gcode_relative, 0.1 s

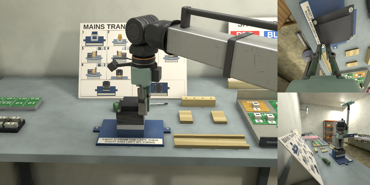R 601 -490 104, 0 0 -100, -26 -97 0, 13. Base. Camera 566 285 505, 6 -91 -41, -100 -6 -2

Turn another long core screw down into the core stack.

G91 G1 X0.4 Y1.6 Z0.2 A0.0 B0.0 C-10.1 S0.0
